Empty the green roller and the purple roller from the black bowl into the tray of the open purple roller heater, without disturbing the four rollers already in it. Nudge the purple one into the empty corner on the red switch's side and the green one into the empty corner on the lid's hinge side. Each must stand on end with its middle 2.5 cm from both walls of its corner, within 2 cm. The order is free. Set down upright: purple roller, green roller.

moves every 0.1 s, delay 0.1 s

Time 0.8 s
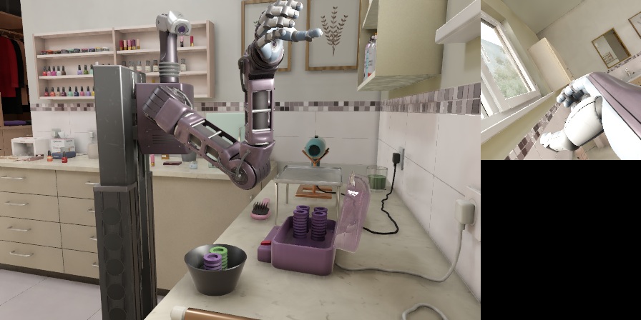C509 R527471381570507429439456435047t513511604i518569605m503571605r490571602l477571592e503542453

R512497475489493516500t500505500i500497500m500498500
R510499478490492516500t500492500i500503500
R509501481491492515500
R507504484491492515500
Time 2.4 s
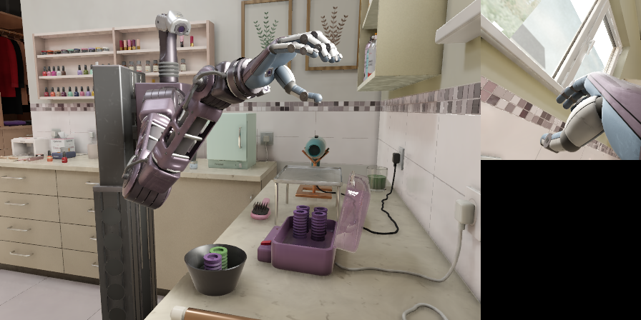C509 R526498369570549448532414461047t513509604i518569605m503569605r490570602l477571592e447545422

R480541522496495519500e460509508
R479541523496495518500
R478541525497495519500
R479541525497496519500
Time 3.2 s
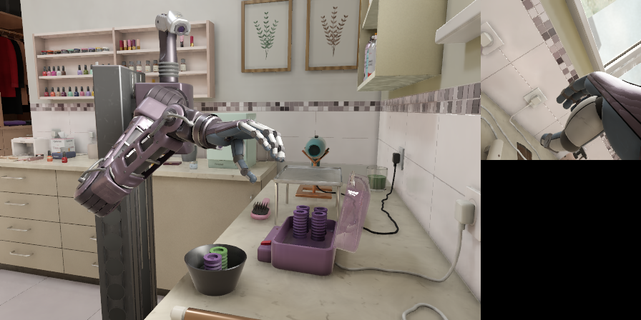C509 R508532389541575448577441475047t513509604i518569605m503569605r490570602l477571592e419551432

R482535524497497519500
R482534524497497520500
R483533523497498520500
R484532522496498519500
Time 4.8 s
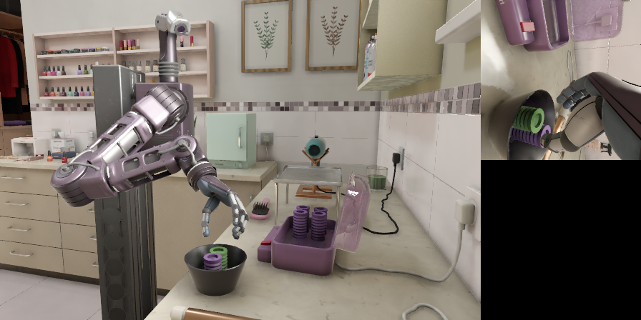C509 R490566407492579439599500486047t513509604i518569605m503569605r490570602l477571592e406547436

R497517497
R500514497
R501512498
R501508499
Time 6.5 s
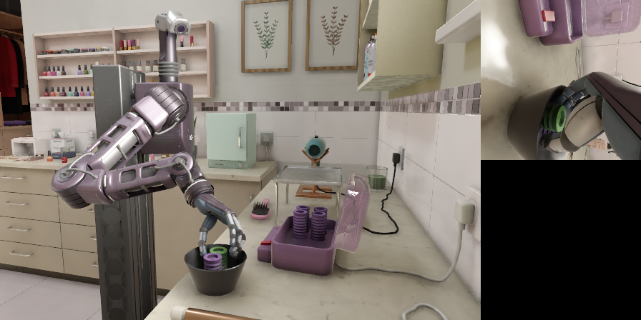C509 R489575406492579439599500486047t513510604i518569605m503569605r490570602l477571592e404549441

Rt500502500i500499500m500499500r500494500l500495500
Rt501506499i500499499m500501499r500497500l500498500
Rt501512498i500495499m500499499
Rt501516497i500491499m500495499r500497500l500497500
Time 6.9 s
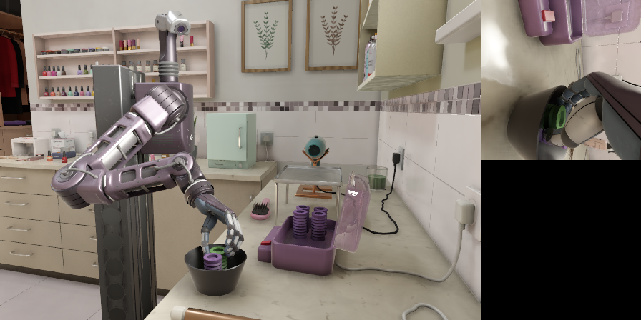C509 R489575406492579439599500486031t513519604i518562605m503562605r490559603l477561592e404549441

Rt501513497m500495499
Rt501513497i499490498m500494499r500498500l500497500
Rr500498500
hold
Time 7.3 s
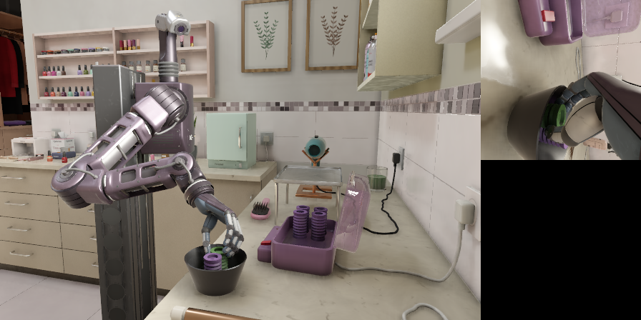C509 R489575406492579439599500486028t513520604i517562605m503561605r490556602l477557592e404549441

Rt501514496
R501492501500498501500
R501481502500495501500
R504468504500490500500
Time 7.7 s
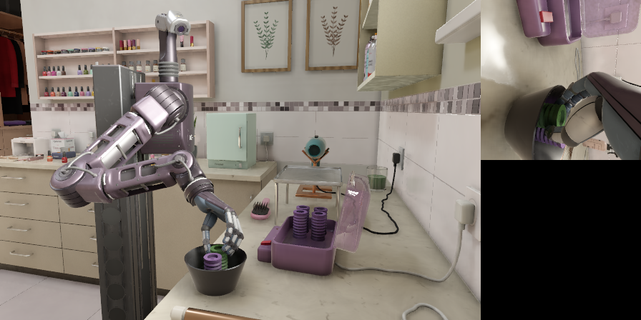C509 R489571406493579439599500489028t513520604i517561605m503561605r490555602l477557592e403547439

R509458507500486500500
R520458510499483500500
R534466514499482500500
R544478516500482500500
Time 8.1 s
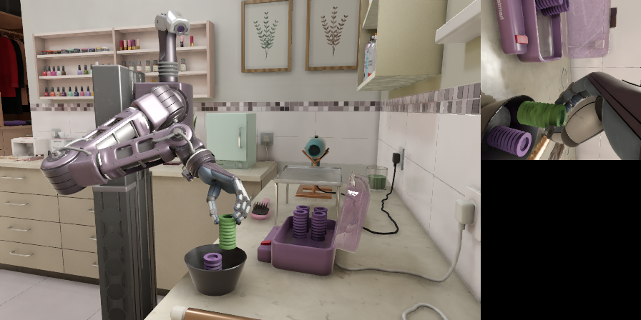C509 R497556410507579438599500512028t513520604i517561605m503561605r490555602l477557592e407537428

R550488517500482500500
R551497517500482500500
R551502517500482500500e540474475
R550506517500482500500
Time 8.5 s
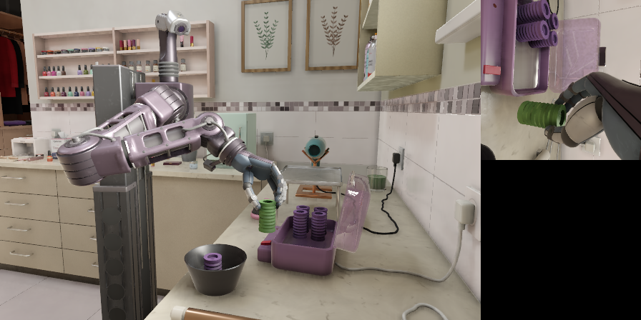C509 R518553416522579442593501537028t513520604i517561605m503561605r490555602l477557592e424528417

R549509517500482500500
R542511514500484500500
R533512511501487500500
R521509508501492499500
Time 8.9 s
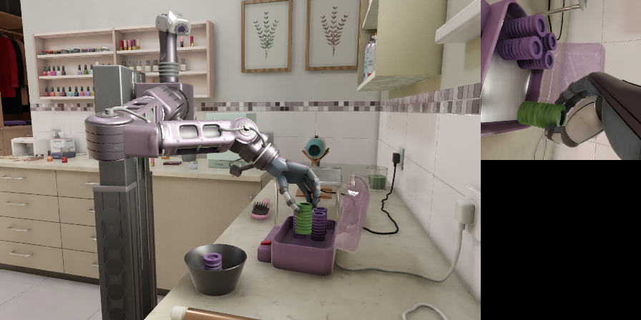C509 R536557422534579449582501557028t513520604i517561605m503561605r490555602l477557592e440515410

R509505504
hold
hold
hold
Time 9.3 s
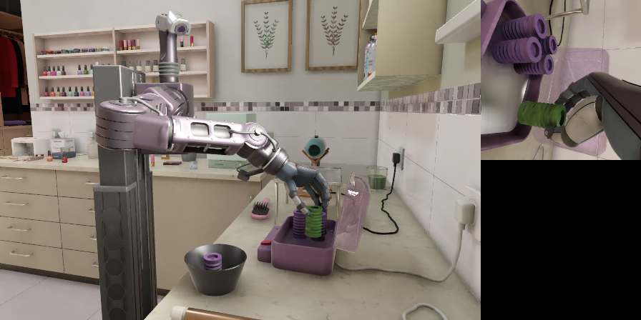C509 R538558423536579450581500559028t513520604i517561605m503561605r490555602l477557592e442513410

hold
R500510501
R499521500
R499523499
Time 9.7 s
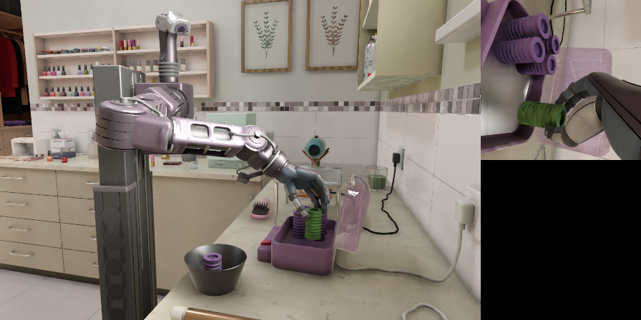C509 R538563423536579450581500559028t513520604i517561605m503561605r490555602l477557592e443512410

R500518499
R501511499
R502506498
R504503495t500513497i500490498
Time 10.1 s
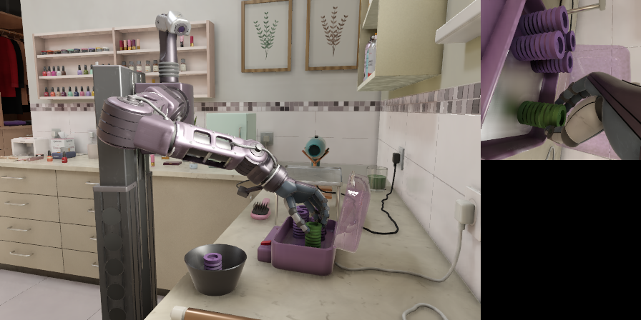C509 R538568422536579450581500559028t513520604i517561605m503561605r490555602l477557592e445511410

R506501494
R505500494
R504500495
hold
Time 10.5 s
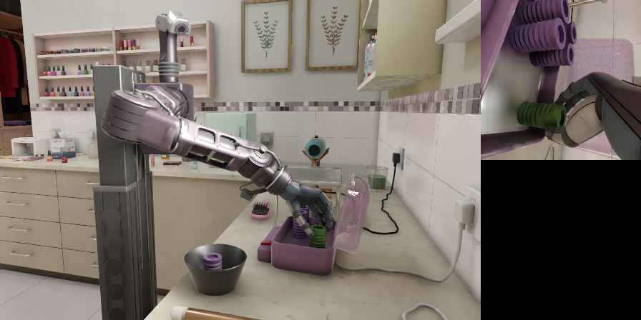C509 R540569419536579450581500559028t512520604i518561605m503561605r490555602l477557592e447508410

hold
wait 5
Rt501507498i500495499m500497499
Rt499500500i500499500m500499500
Rt500498500i500502500m500502500r500502500l500502500
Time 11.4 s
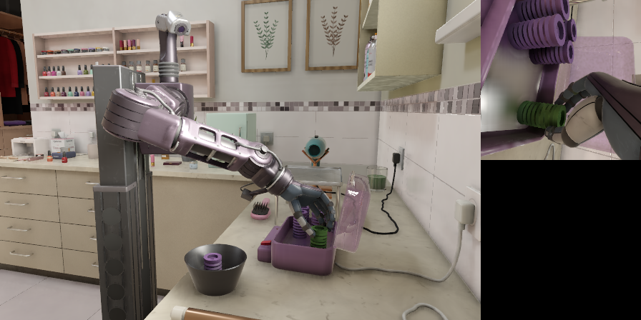C509 R540569418536579450581500559029t512519604i518561605m503561605r490555602l477557592e447508410

R500500501t500497500i500505500m500505500r500505500l500505500
Rt501491500i500509500m500510500r500513500l500515500
Ri500507500m500506500r500513500l500513500
R500500501i500503500l500508499
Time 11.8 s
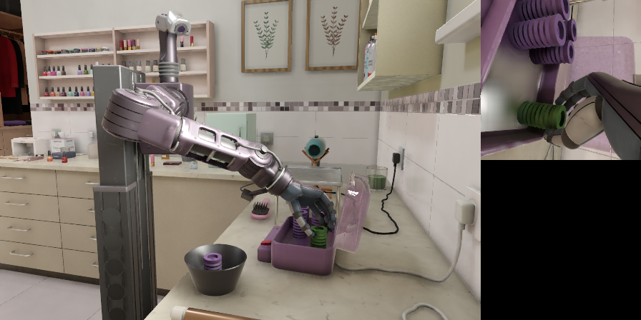C509 R540569418536579450581500559042t512513604i518568605m503568605r490564603l476567593e447508410

Rt500498500
hold
hold
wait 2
R497485504t500501500i500499500m500499500r500499500l500499500
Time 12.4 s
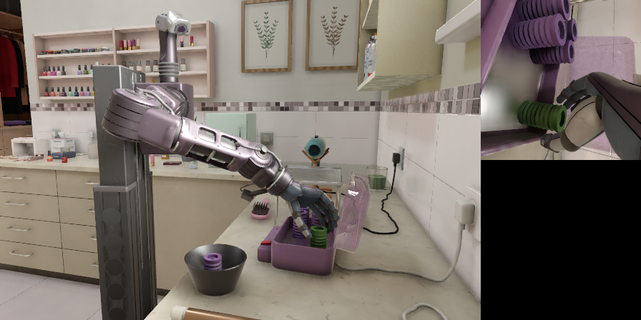C509 R540569418536579450581500559047t512509604i518569605m503569605r490570602l476571591e447508410

R492471505e478525503
R479466503498505499500i500499500e467531506
R466469497497511499500
R457479490496515499500
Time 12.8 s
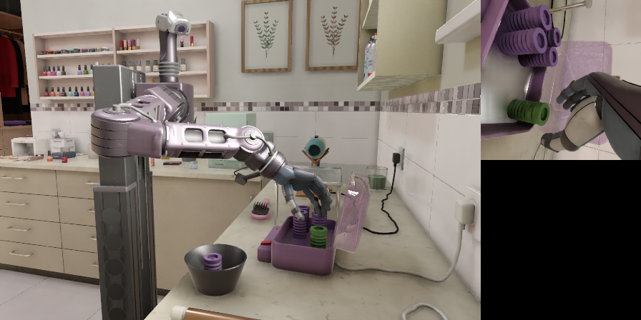C509 R532556419533578446585500553046t512510604i518568605m503569605r490569602l477570591e435520412

R452491484496515499500
R451500481496516499500
R451506481496516499500
R453510481495516499500e459527531
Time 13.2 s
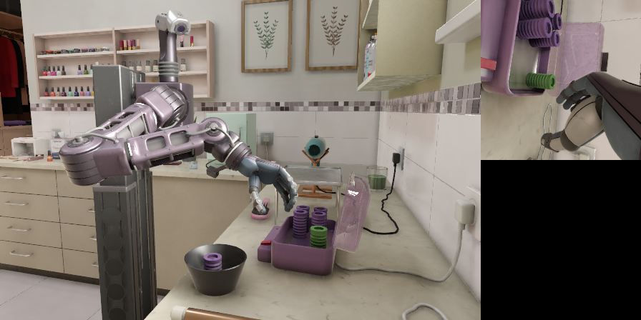C509 R515554412523575438593501536046t512510604i518568605m503569605r490569602l477570591e421531419

R454513480495516499500e462530537
R456516480496515499500e466525538
R459518481496514499500
R468519485496512499500
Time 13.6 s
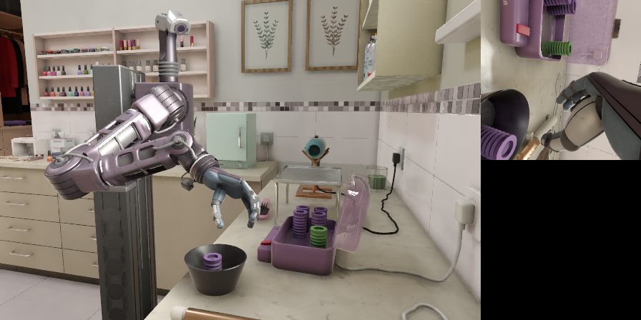C509 R493561402509570429599500513046t512510604i518568605m503569605r490569602l477570591e402543437

R478518490497509499500
R489512496499505500500
hold
hold
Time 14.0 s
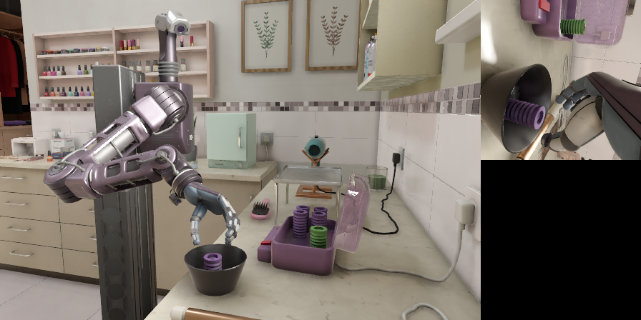C509 R486566399503568427600500504046t512510604i518568605m503569605r490569602l477570591e398546443

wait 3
R502499500
hold
R502499501
hold
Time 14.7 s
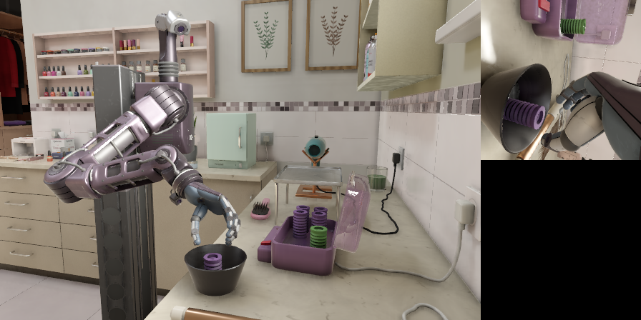C509 R487566399503568427600500505046t512510604i518568605m503569605r490569602l477570591e399546443

hold
hold
R501511497500501500500
R501521494
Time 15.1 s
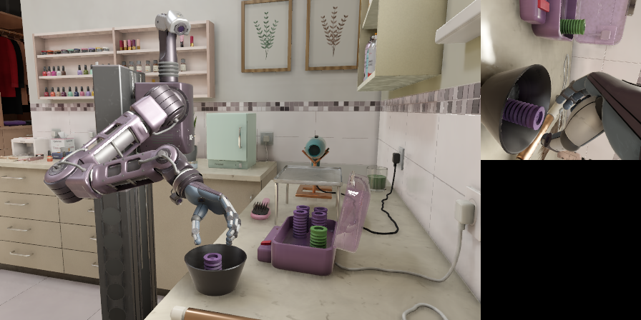C509 R487567399503568427600500504046t512510604i518568605m503569605r490569602l477570591e399547443

R500521495
R500516497
R501510499
R501506501
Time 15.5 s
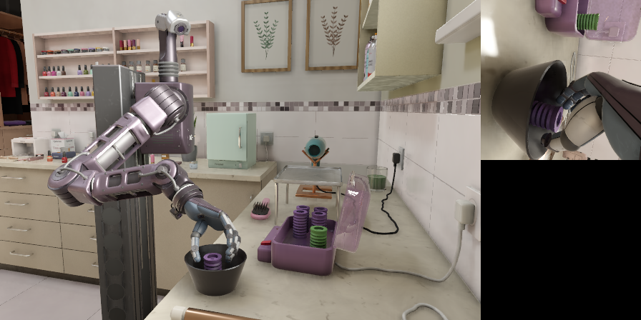C509 R487574397503568427600500504046t512510604i518568605m503569605r490569602l477570591e399550446

R501502501
hold
hold
Rt500506500i500494500m500494500r500494500l500493500
Rt500512500i500488500m500488500r500488500l500488500
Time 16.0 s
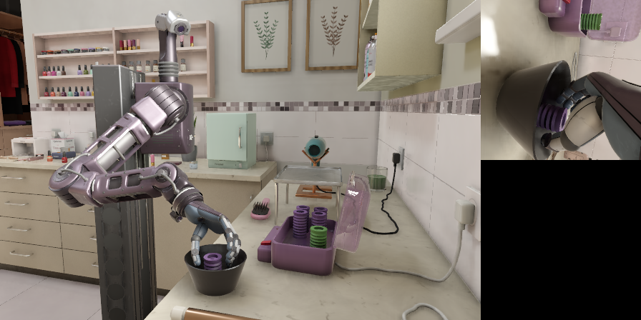C509 R487575397503568427600500504043t512511604i518567605m503567606r490568603l476569592e399550446

Rt500506500i500494500m500494500r500494500l500494500
Rt501506499i500498499m500498499r500494500l500495500
Rt501510498i500496499m501499499r500496500
Rt501515497i500493499m501497499
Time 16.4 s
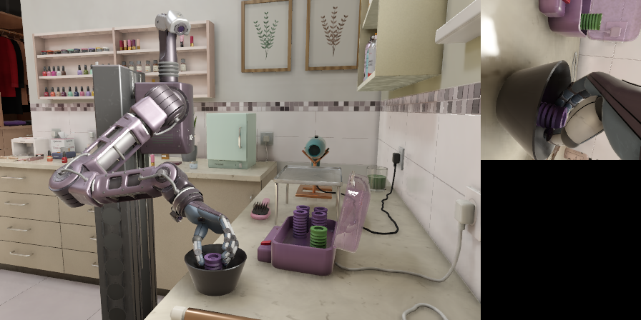C509 R487575397503568427600500504030t513519604i518562605m503561605r490558603l476560592e399550446

Rt501512497i499492498
Rt501513497i499490498m500494499r500498500l500497500
hold
hold
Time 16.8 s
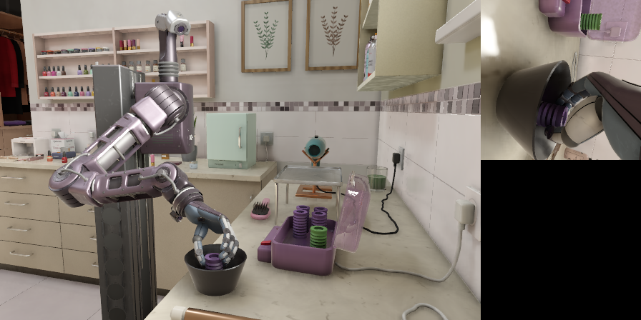C509 R487575397503568427600500504028t513520604i518561605m503560605r490555603l476557592e399550446

hold
R502489502
R504478504
R511470508500495500500
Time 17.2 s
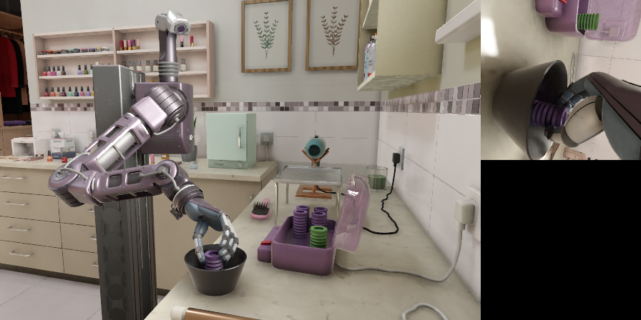C509 R487571397503568427600500504027t513520604i517560605m503560605r490555603l476556592e400548444

R519466513500490500500
R527469519500487500500
R533475523500485500500
R538481526500484500500
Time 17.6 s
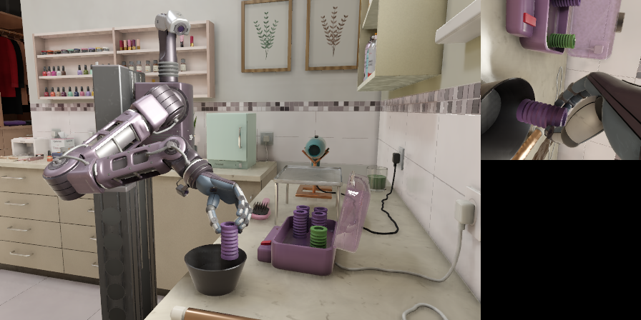C509 R498559404515568428598500521027t513520604i517560605m503560605r490555603l476556592e404541434

R541487528500484500500
R542493528500485500500
R542497528500485500500
R540501527500484500500
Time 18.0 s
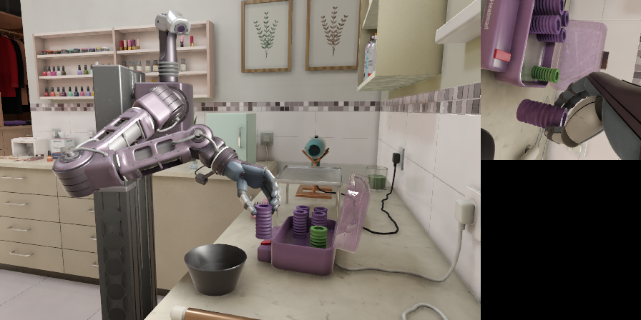C509 R515555415530568433591500542027t513520604i517560605m503560605r490555603l476556592e418537423

R537504525500485500500
R530507521500488499500
R522508516500491499500
R512506509
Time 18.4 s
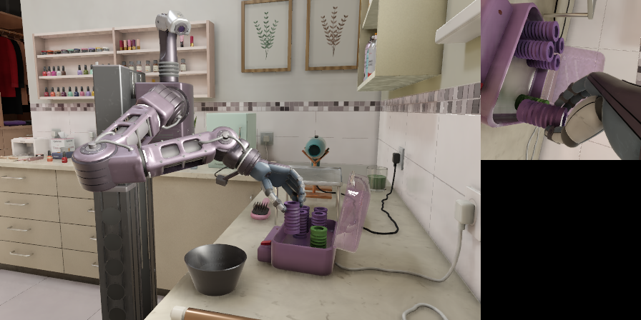C509 R528558424542568439582500557027t513520604i517560605m503560605r490555603l476556592e429533418

R504502504500498500500
hold
hold
hold
hold
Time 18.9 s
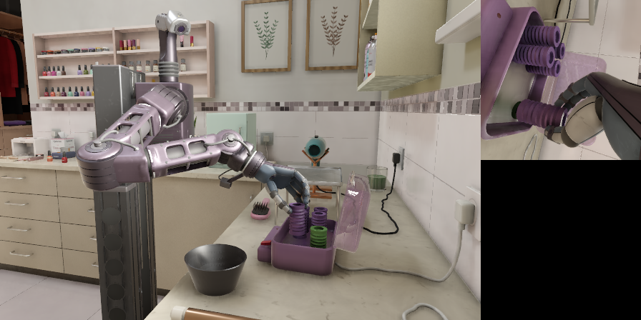C509 R529558425543568440581500558027t513520604i517560605m503560605r490555603l476556592e430533417

hold
R500500501
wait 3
R500512502501499500500
R500522503
R500524502
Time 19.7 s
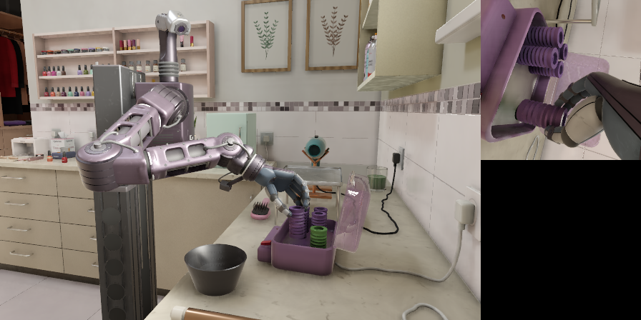C509 R529561425543568441581500559027t513520604i517560605m503560605r490555603l476556592e429533418

R499519501
R498512501t500513497i500492499m500494498
R497506500
R495503499
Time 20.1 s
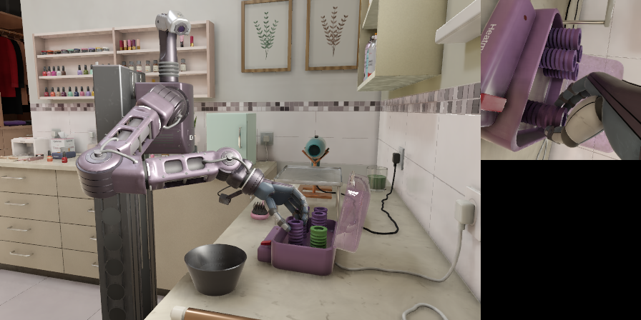C509 R528568425543568441581499559027t512520604i518559606m503560605r490555603l476556592e427537420

R493501499
R493500499
R495501499
R497500500
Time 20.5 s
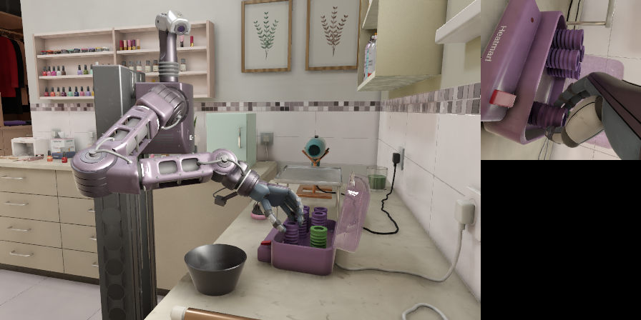C509 R526569424543568441581499559027t512520604i518559606m503560605r490555603l476556592e425537421

R499500501
hold
hold
Rt500507499i500496499m500497499
Rt501500500i500500501m500499500
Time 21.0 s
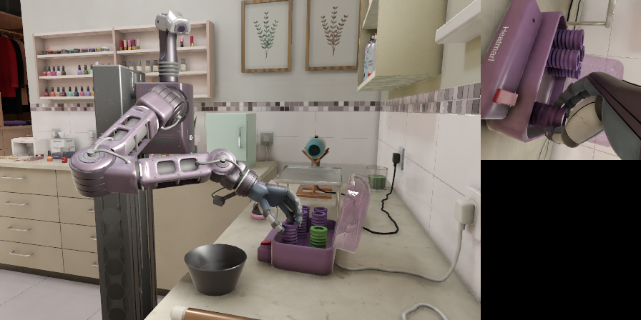C509 R525569424543568441581499559027t512520604i518559606m503560605r490555603l476556592e424537421

Rt500498500i500502500m500502500r500502500l500502500
Rt500496500i500504500m500504500r500505500l500505500
Rt500492500i500509499m500509500r500513500l500512500
Rm500507500r500512500l501510500
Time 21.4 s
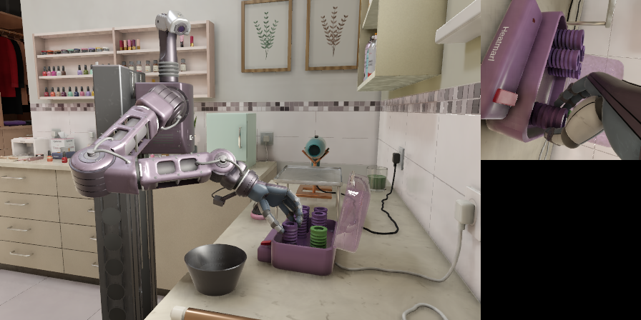C509 R525569424543569441581500559034t512517604i518563606m503563606r490558603l476560592e424537421

Rt501495500i500504500m500504500l501507500
Rl500504500
hold
hold
hold
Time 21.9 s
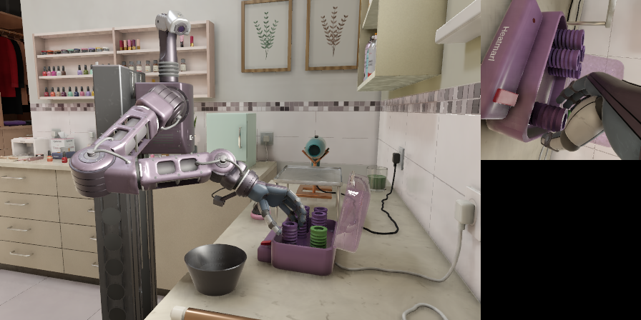C509 R525569424543568441581500559045t513510604i518568606m503569606r489569603l477570592e424537421

hold
R498487504
R495473508
R491462514
R489459518
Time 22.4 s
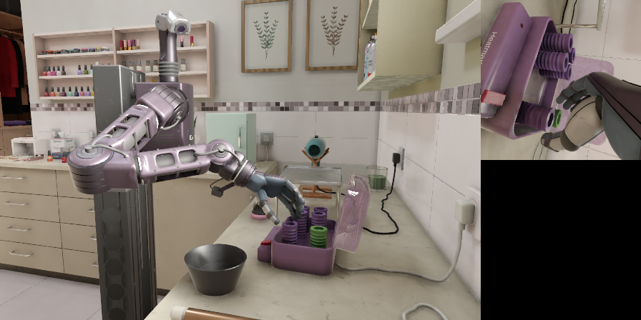C509 R523559427543569441581499559045t513510604i518568606m503569606r490569603l477570592e423534420

R488464519
R490473515
R495485509
hold
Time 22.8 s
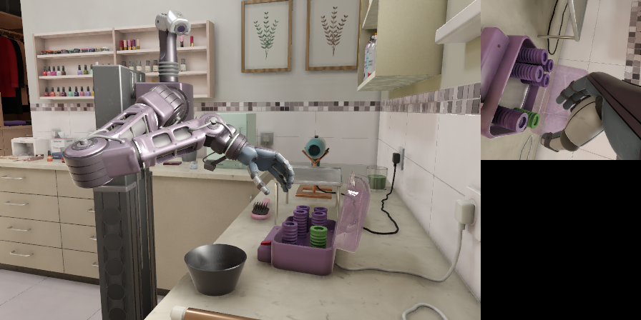C509 R519548433543568441581500559045t513510604i518568606m503569606r490569603l477570592e423532418

R501499501
hold
hold
hold
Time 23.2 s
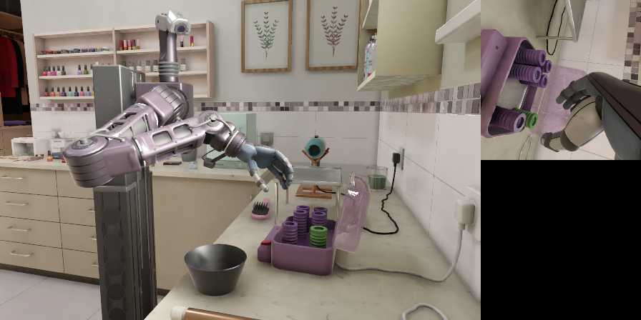C509 R519548433543568441581500559045t513510604i518568606m503569606r489569603l477570592e423531418

hold
hold
hold
hold
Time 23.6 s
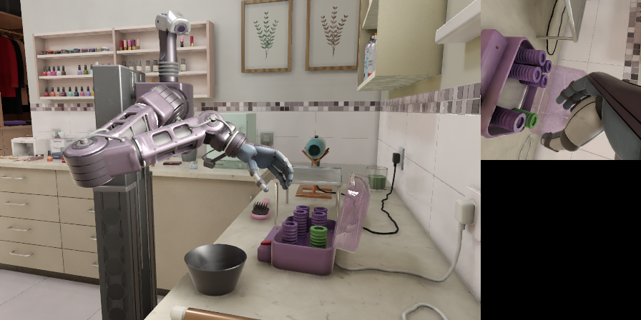C509 R519548433543568441581500559045t513510604i518568606m503569606r490569603l477570592e423531418

done
